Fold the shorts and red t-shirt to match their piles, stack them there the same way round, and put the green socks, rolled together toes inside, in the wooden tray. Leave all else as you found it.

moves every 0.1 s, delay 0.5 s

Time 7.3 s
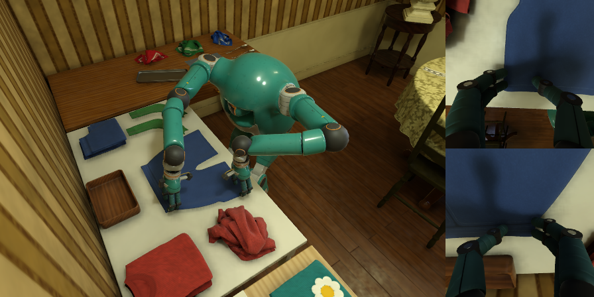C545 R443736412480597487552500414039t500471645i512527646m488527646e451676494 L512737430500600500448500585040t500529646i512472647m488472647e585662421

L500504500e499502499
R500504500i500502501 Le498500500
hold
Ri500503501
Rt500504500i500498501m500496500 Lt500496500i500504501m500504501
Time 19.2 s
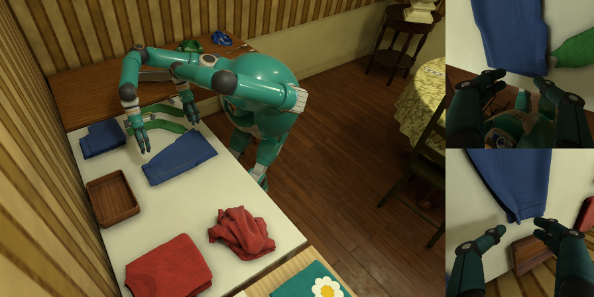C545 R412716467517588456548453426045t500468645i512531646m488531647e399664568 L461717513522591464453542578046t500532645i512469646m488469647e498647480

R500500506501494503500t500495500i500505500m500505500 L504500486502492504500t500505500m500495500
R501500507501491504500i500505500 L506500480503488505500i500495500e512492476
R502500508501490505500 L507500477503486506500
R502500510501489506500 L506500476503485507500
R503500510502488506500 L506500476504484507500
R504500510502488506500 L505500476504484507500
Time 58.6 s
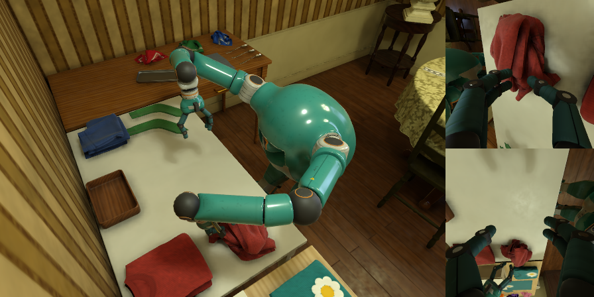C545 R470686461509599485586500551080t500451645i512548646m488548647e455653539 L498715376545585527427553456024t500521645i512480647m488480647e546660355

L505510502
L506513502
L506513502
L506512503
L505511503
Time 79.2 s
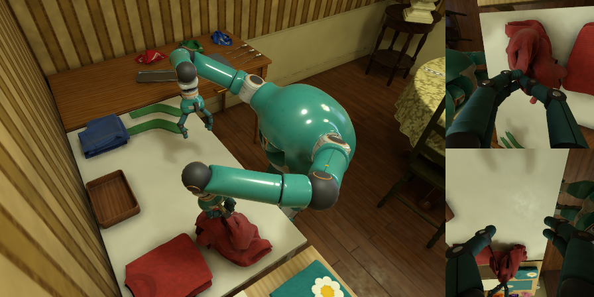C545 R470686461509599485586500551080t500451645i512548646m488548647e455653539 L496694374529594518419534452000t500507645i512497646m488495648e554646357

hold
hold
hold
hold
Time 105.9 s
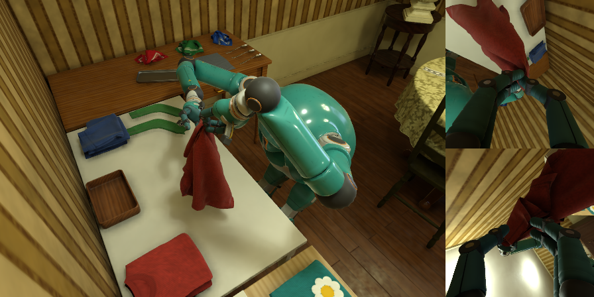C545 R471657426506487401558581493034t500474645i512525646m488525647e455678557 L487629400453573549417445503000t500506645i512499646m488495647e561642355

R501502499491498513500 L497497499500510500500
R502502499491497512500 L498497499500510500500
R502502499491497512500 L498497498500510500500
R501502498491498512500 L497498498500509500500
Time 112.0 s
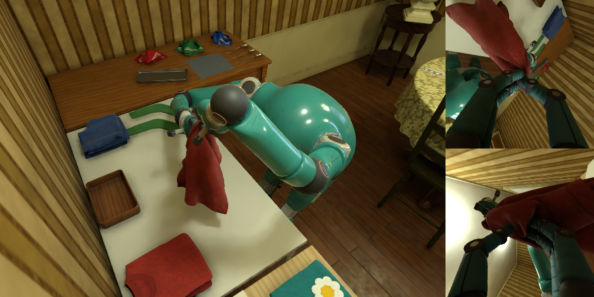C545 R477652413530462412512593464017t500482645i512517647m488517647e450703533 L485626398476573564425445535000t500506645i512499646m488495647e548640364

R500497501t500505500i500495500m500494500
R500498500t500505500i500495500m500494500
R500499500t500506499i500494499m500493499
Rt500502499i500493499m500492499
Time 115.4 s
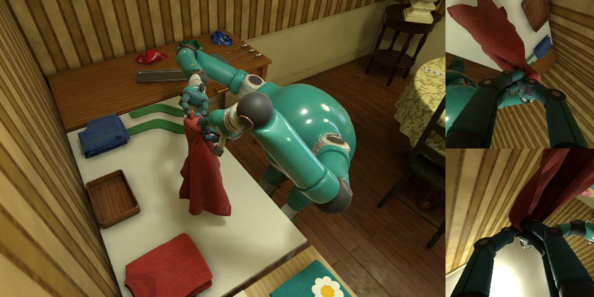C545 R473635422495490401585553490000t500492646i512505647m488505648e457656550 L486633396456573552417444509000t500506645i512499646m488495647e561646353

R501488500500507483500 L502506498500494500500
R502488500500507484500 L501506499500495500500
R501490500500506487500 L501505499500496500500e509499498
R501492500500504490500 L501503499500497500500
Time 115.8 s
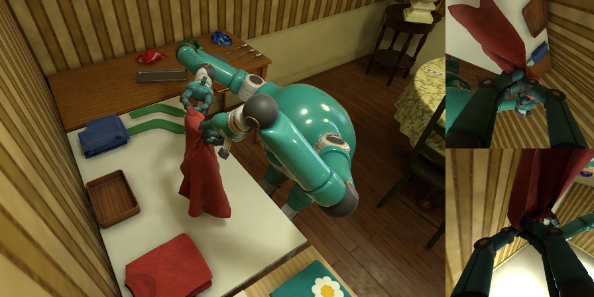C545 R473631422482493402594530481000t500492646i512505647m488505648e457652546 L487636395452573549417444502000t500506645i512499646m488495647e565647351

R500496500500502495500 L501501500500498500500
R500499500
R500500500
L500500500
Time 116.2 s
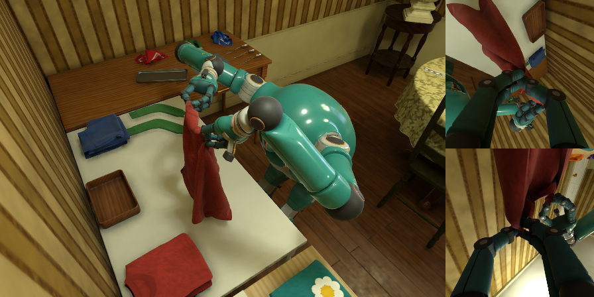C545 R474626422472498404596506472000t500493646i512505647m488505648e457648541 L487638394448573545417444495000t500506645i512499646m488495647e568648350

hold
hold
hold
hold
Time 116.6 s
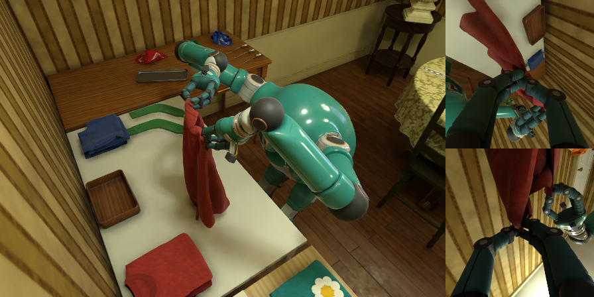C545 R473624422469500405595500469000t500492646i512505647m488505648e457647540 L487639394447573543417444493000t500506645i512499646m488495647e569648350

hold
hold
hold
hold
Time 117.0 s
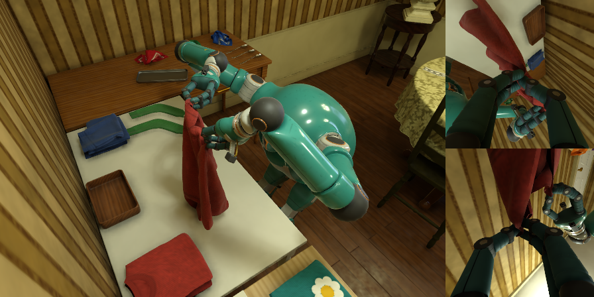C545 R474624422469500405595500469000t500492646i512505647m488505648e457647540 L487639394447573543417444493000t500506645i512499646m488495647e569648350

hold
hold
hold
hold
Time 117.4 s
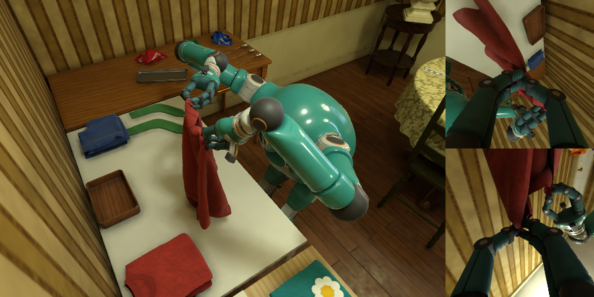C545 R474624422469500405595500469000t500492646i512505647m488505648e457647540 L487639394447573543417444493000t500506645i512499646m488495647e569648350

hold
hold
hold
hold
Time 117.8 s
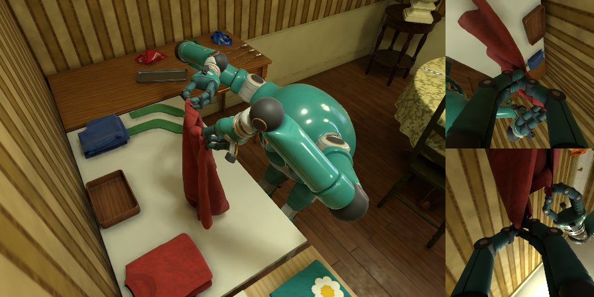C545 R474624422469500405595500469000t500492646i512505647m488505648e457647540 L487639394447573543417444493000t500506645i512499646m488495647e569648350

hold
hold
hold
hold
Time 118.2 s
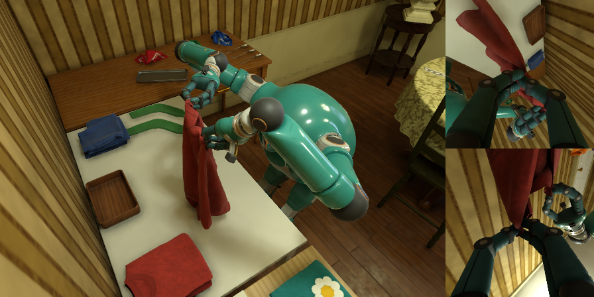C545 R474624422469500405595500469000t500492646i512505647m488505648e457647540 L487639394447573543417444493000t500506645i512499646m488495647e569648350

hold
hold
hold
hold
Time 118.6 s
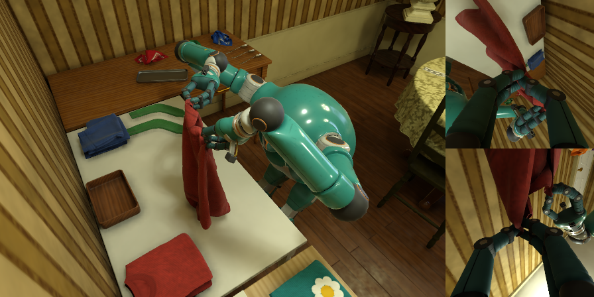C545 R474624422469500405595500469000t500492646i512505647m488505648e457647540 L487639394447573543417444493000t500506645i512499646m488495647e569648350

hold
hold
hold
hold
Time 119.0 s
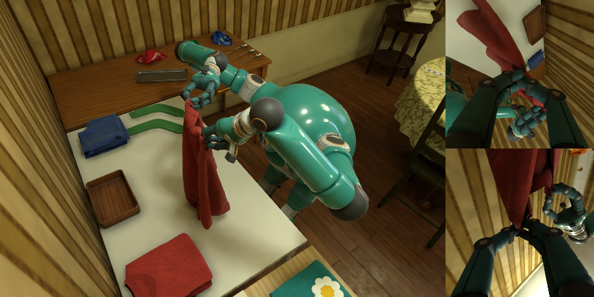C545 R474624422469500405595500469000t500492646i512505647m488505648e457647540 L487639394447573543417444493000t500506645i512499646m488495647e569648350

hold
hold
R499498501
R499496502 L501500499t500483489i500510493m500515491
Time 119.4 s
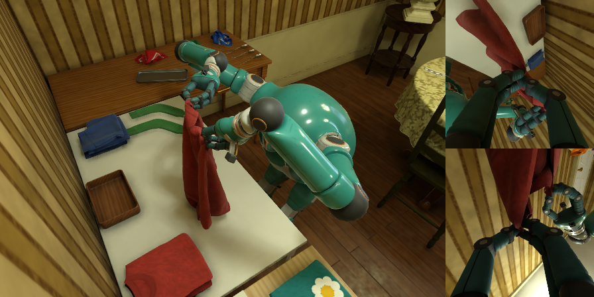C545 R474624422469500405595500469000t500492646i512505647m488505648e457647540 L487639394447573543417444493000t500506645i512499646m488495647e569648350

R499495502 Lt500509499i500485501m500489499
R499495501 L501500499t500529502i500470502m500466500
R499495501 Lt500536502i500463502
R499495502 L501499499t500532501i500471501m500471500
R498495504 L503493497t500516499i500482499
R497493506 L507487494
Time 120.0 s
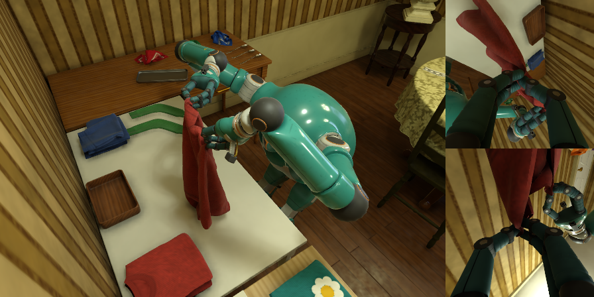C545 R473623422469500405595500469000t500492646i512505647m488505648e458647541 L487639394447573543417444493000t500506644i512498645m488495647e569648350

R495487508 L513484490t500501500
R493480510 L519484487
R494475509 L523490488
R495473508500501500500 L524496489502499499500
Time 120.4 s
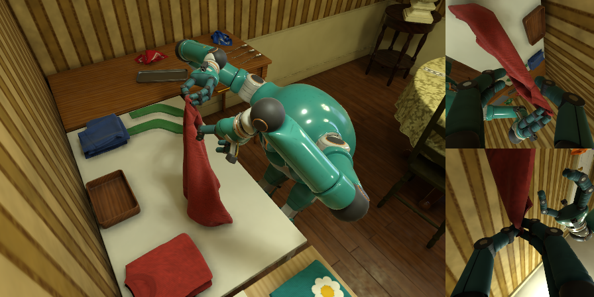C545 R473621423469500405595500469000t500492646i512505647m488505648e458646542 L488638393447573543417444493062t500541646i512463647m488462647e570647350

R497479505500502500500 L518501492506495498500
R499486502500503500500 L512503495509491497500
R499489501500504500500 L510506497510489496500
R499488501500504500500 L510509497511489496500
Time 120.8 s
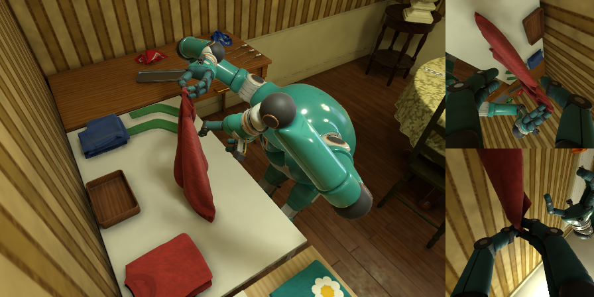C545 R471615427469500405595500469000t500492646i512505647m488505648e460645545 L494632389447573543417444493070t500544645i512457647m488457647e573646350

R500488501500503500500 L511511497511490496500
R500487501499503500500 L512514498511490496500
R499486501499504500500 L512516499511489496500
R499485501500504501500 L513518498511489496500
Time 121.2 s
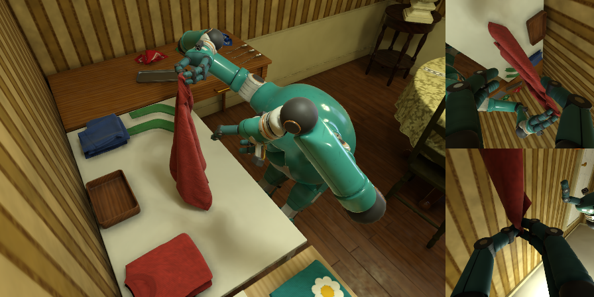C545 R470607429466500406594500466000t500492646i512505647m488505648e461642543 L501632386445571545417448480071t500544646i512457647m488457647e582649347

R499485501500504501500e501494489 L513520498511490496500
R500484501500504500500e500495487 L514522499511490496500
R500484500500504500500e500495486 L514523499511489496500
R500483500500503500500e500495485 L515524498511489496500
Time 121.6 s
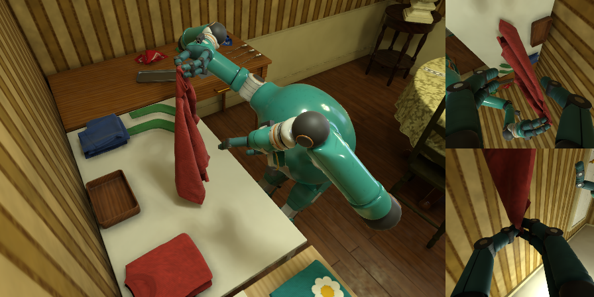C545 R469601429462500408592500462000t500492646i512505647m488505648e462639540 L506638385442566547419458459071t500544646i512457647m488457647e593653346

R500482501500503500500e502494486 L515526498511490496500
R499483501500504500500e502494486 L515527499511490496500
R500482500499504500500e502494483 L515528499511490496500
R500482500499503500500e503493486 L515526499510490497500
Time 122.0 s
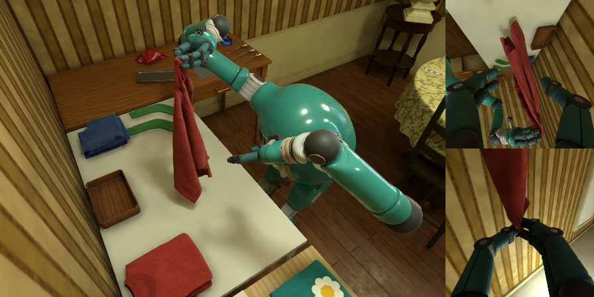C545 R469595430456500410590500456000t500492646i512505647m488505648e462636535 L512647384438562548425471440071t500544646i512457647m488457647e609657347

R500486500500503501500e503494489 L512522500508492497500
R500490501e502496491 L509516500505495497500
R500495500500501500500e501499495 L504508500502498499500
L501503500501499500500
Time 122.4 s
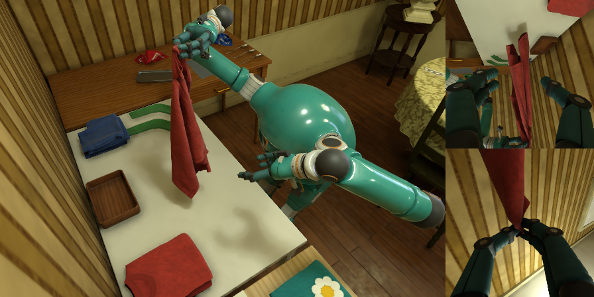C545 R469587430452500412588500452000t500492646i512505647m488505648e463633529 L518658384434558548435487425071t500544646i512457647m488457647e626659354

hold
hold
hold
hold
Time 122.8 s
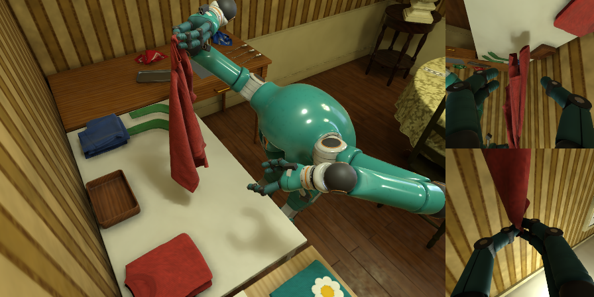C545 R469582431449500414586500449000t500492646i512505647m488505648e464632525 L523666383431555547442497418071t500544646i512457647m488457647e634659359

hold
hold
hold
hold
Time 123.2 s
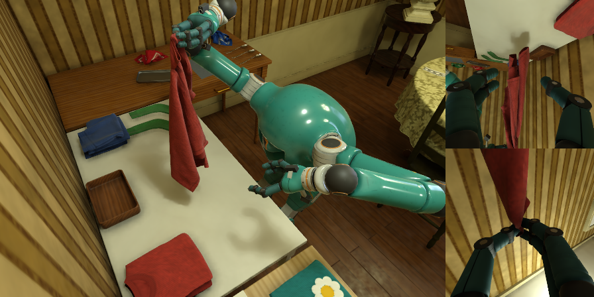C545 R469582430449500414586500449000t500492646i512505647m488505648e464632525 L523667384431555547443498418071t500544646i512457647m488457647e634659359

hold
hold
hold
hold
L499500500t500499500i500501500m500501500
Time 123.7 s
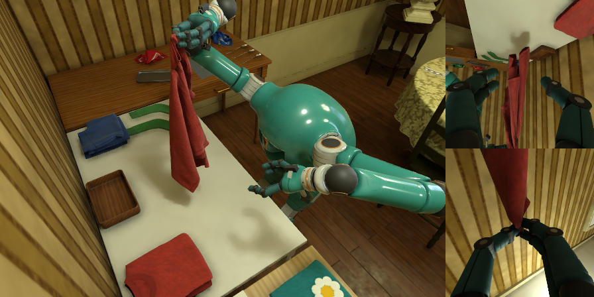C545 R469582430449500414586500449000t500492646i512505647m488505648e464632525 L523667384431555547443497418071t500544646i512457647m488457647e634659359

R500501502500496500500 L495502498500502500500t500491500i500509500m500509500
R500501504500492500500 L490505497500504500500t500488500i500512500m500512500
R500502507500489500500 L485508497500505499500t500496500i500502500m500502500
R501502508500486500500 L482509497500506499500t500491499i500507499m500506499
R501502508500485500500 L481509497500506500500t500497500i500503500m500504500
R501502507500485500500 L482509498500506500500t500491498i500507499m500508499
R502502507500485500500 L483510499500506500500t500481495i500515497m500516497
R501502508500485499500 L483510500500506500500t500496500i500503500m500503500
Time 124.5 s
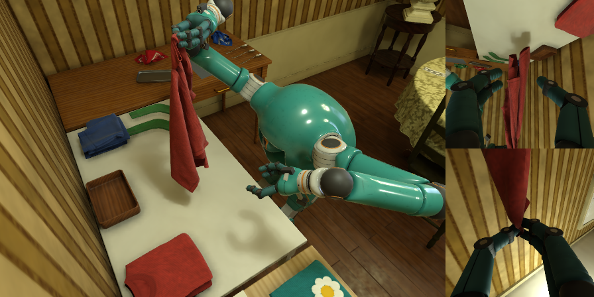C545 R469582432458500409591500458000t500492646i512505647m488505648e462635528 L519668383433555550439498421053t500535646i512465647m488465647e630659356

R501502508500485499500 L483509501500506500500t500506502i500497501m500497501
R501502507499485500500 L484509503500506500500
R501501507499486500500 L484510504500506500500
R501502507500486500500 L485509504500506500500
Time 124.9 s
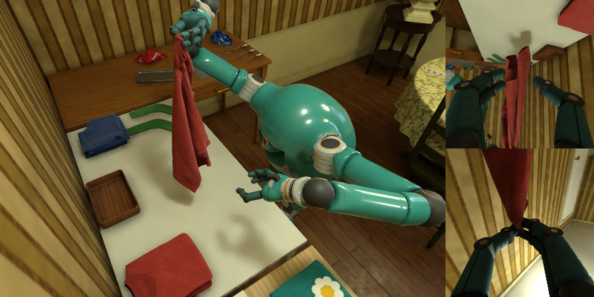C545 R470583435479500402598500479000t500493646i512505647m488505648e458642533 L511673382439555556431498427036t500526644i512472645m488473646e620659351

R501502507500485500500 L486509506501507499500
R501502507500485500500 L487509507501507499500
R501502507500485500500e495510492 L488510508500506500500
R501502507500485500500e496508490 L489509508500506500500
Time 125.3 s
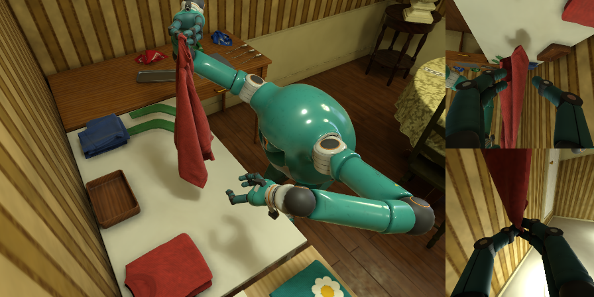C545 R471584438501500400600500501000t500493646i512505647m488505648e455648533 L504677383444555562425498434043t500531646i512470646m488471647e610661346

R501501507500485500500e496508487 L490509510500506500500e482501497
R501502506500485500500 L490509511500506500500
R502502506500485500500 L491509512501506501500
R501503506500485500500 L492510513502506500500
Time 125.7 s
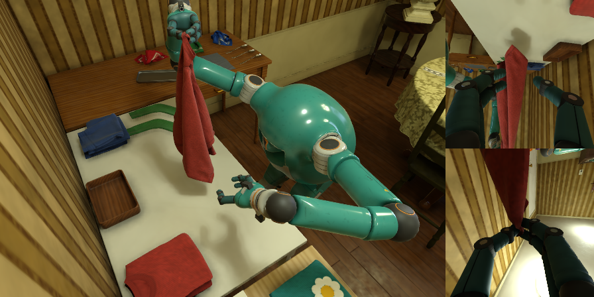C545 R472585441523500403597500523000t500493646i512505647m488505648e453653530 L499681386452555568419500442044t500531646i512470646m488470647e601662344

R501502506500485500500 L492509514501505500500
R501502506500485500500 L492509515501505501500
R502502506500485500500 L493510516501505501500
R502502505500486500500 L492509517502505501500
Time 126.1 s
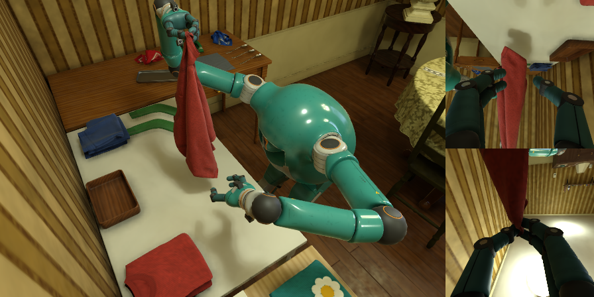C545 R473586445545500410590500545000t500493646i512505647m488505648e451656524 L495685391458555572413500450044t500531646i512470646m488470647e593664342

R502502506500486500500 L492509519502505500500
R502502506500485500500 L492509520501505500500
R502502506500485500500e504496485 L493510521501506501500
R502502505500485500500e505495486 L493510522501506501500
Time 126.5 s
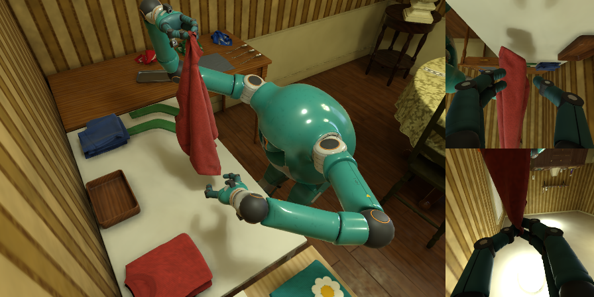C545 R474587448564500423577500564000t500493646i512505647m488505648e451657516 L491689398464553577410500457044t500531646i512470646m488470647e587666342

R502502506500485500500 L493509523501505500500e482502502
R502501506500485500500 L494508524501505500500
R502501506500485500500 L495509526502505501500
R502502505500485500500 L495510527502505501500
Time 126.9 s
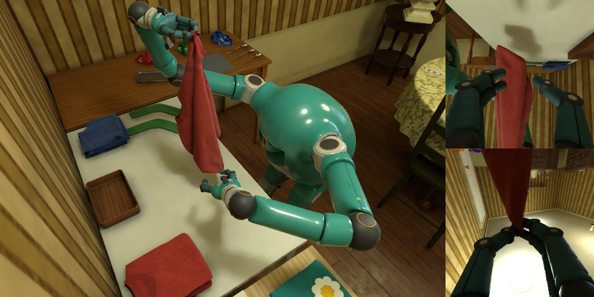C545 R476588451579500439561500579000t500493646i512505647m488505648e452656509 L488693407470551581406500465044t500531646i512470646m488470647e579669342

R502502505500485500500 L496509527501505501500
R502502505500486500500e510493480 L496509527501505500500
R502502505500489500500 L497507523501504500500
R502502503500492500500 L498505517501503501500
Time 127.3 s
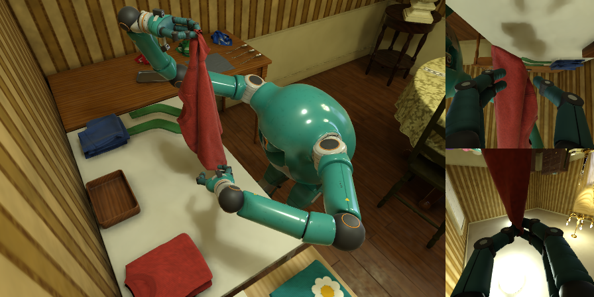C545 R477589454591500458542500591000t500493646i512505647m488505648e455653502 L486697417476549584404500472044t500531646i512470646m488470647e570671343

R501500502500495500500 L500503509
hold
hold
hold
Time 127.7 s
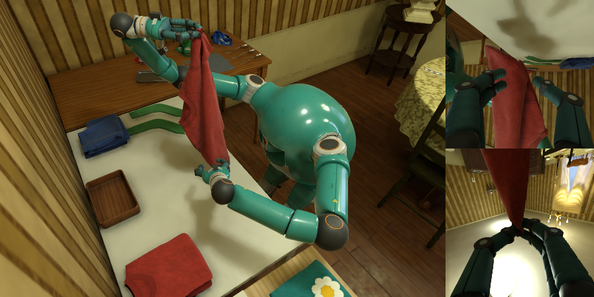C545 R478590456597500477523500597000t500493646i512505647m488505648e458651494 L484700429482547586402500479044t500531646i512470646m488470647e562674344

hold
hold
L500500500
hold
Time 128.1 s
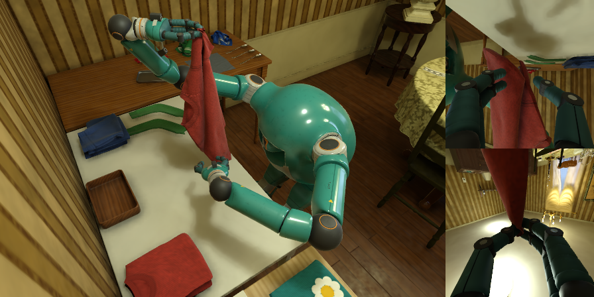C545 R478590457598500481519500598000t500493646i512505647m488505648e459650493 L484701431483547587402500481044t500531646i512470646m488470647e561674345

hold
hold
hold
hold
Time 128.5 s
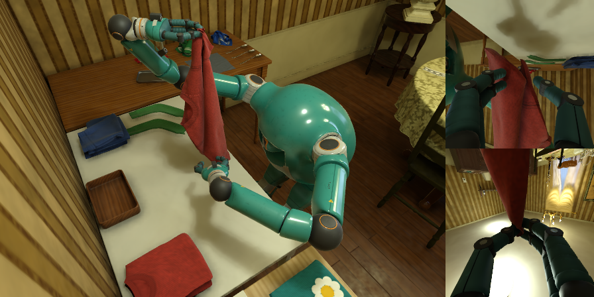C545 R478590457598500481519500598000t500493646i512505647m488505648e459650493 L484701431483547587402500481044t500531646i512470646m488470647e561674345

hold
hold
hold
hold
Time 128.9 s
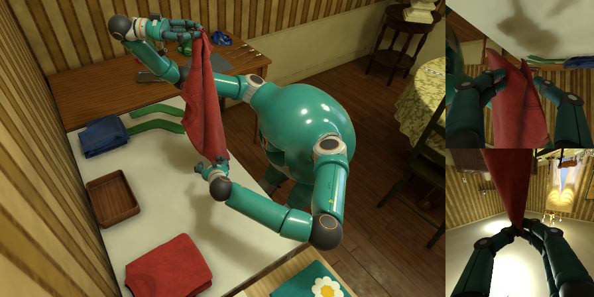C545 R478590457598500481519500598000t500493646i512505647m488505648e459650493 L484701431483547587402500481044t500531646i512470646m488470647e561674345

hold
hold
hold
hold
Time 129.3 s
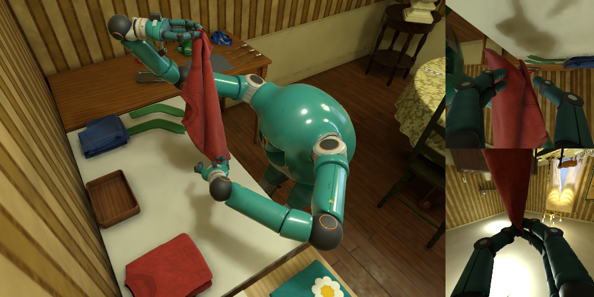C545 R478590457598500481519500598000t500493646i512505647m488505648e459650493 L484701431483547587402500481044t500531646i512470646m488470647e561674345

hold
hold
hold
hold
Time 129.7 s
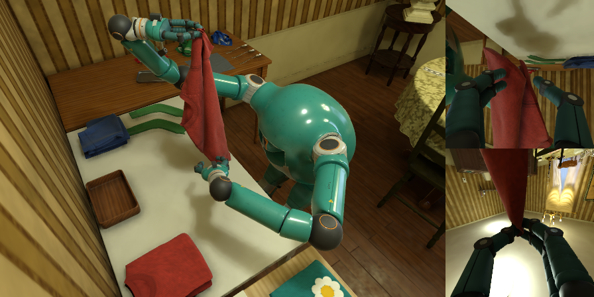C545 R478590457598500481519500598000t500493646i512505647m488505648e459650493 L484701431483547587402500481044t500531646i512470646m488470647e561674345

hold
hold
hold
hold
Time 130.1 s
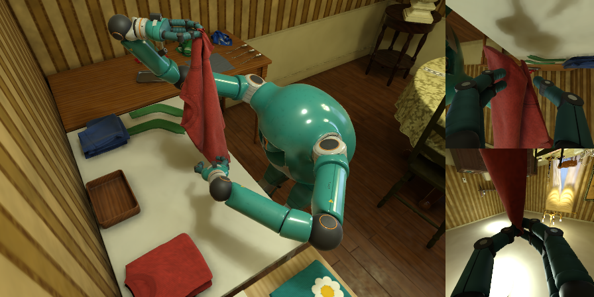C545 R478590457598500481519500598000t500493646i512505647m488505648e459650493 L484701431483547587402500481044t500531646i512470646m488470647e561674345

hold
hold
hold
hold
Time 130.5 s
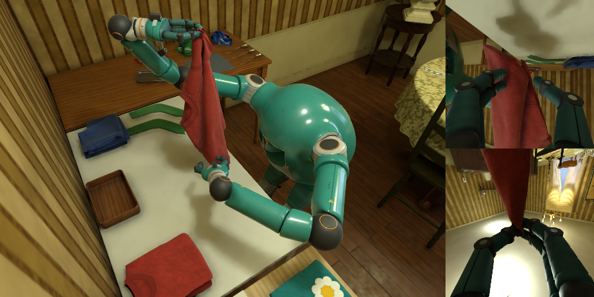C545 R478590457598500481519500598000t500493646i512505647m488505648e459650493 L484701431483547587402500481044t500531646i512470646m488470647e561674345

hold
hold
hold
hold
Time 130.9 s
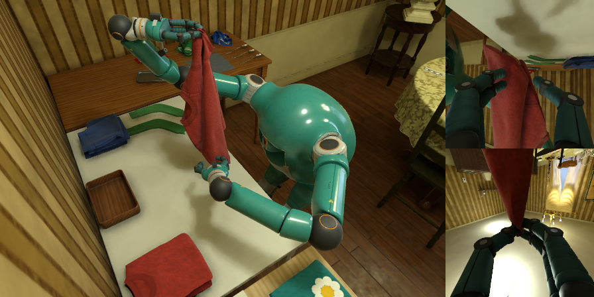C545 R478590457598500481519500598000t500493646i512505647m488505648e459650493 L484701431483547587402500481044t500531646i512470646m488470647e561674345

hold
hold
hold
hold
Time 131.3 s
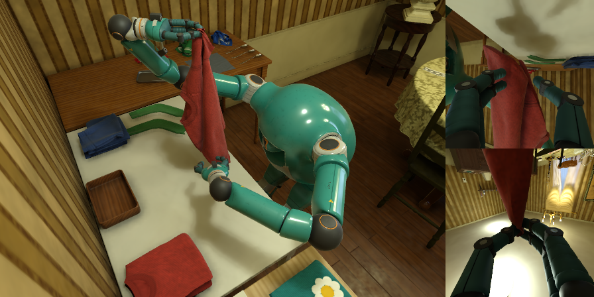C545 R478590457598500481519500598000t500493646i512505647m488505648e459650493 L484701431483547587402500481044t500531646i512470646m488470647e561674345

hold
hold
hold
hold
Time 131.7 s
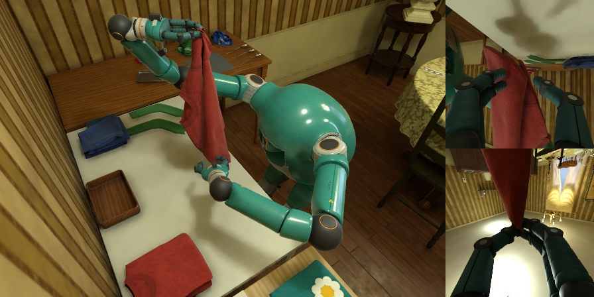C545 R478590457598500481519500598000t500493646i512505647m488505648e459650493 L484701431483547587402500481044t500531646i512470646m488470647e561674345

hold
hold
hold
hold
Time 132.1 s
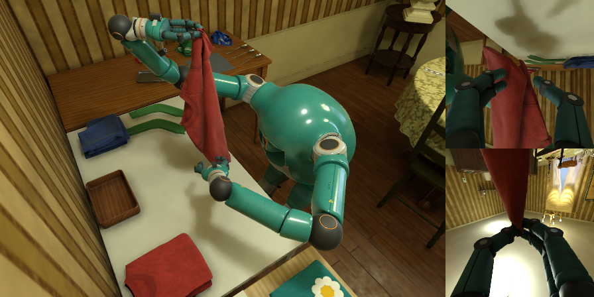C545 R478590457598500481519500598000t500493646i512505647m488505648e459650493 L484701431483547587402500481044t500531646i512470646m488470647e561674345

hold
hold
hold
hold
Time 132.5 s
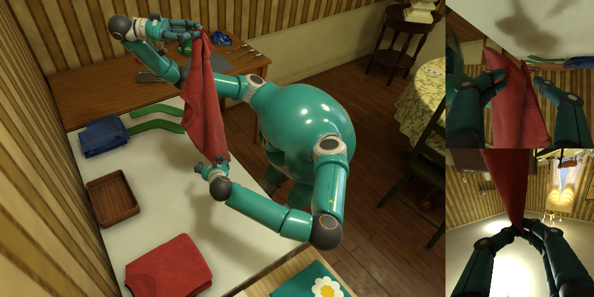C545 R478590457598500481519500598000t500493646i512505647m488505648e459650493 L484701431483547587402500481044t500531646i512470646m488470647e561674345

hold
hold
hold
hold
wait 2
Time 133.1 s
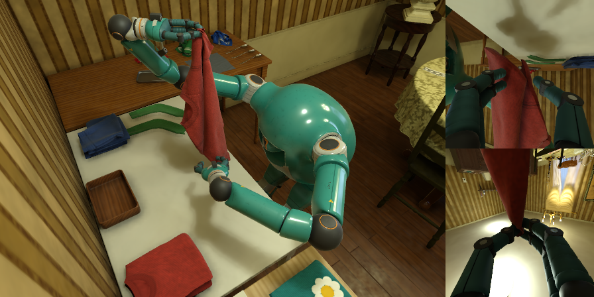C545 R478590457598500481519500598000t500493646i512505647m488505648e459650493 L484701431483547587402500481044t500531646i512470646m488470647e561674345

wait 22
R500497500500500499500 L498501501503501500500t500498500i500502500m500502500
R499494500499500497500 L497501502506502500500t500496499m500503499
R498491501499500495500 L496502503508503501500t500498500i500502500m500502500
R498490501499500495500 L495502504509503501500t500495499i500503499m500504499
R498489500499500494500 L494502504510503501500t500501500i500501500m500500501
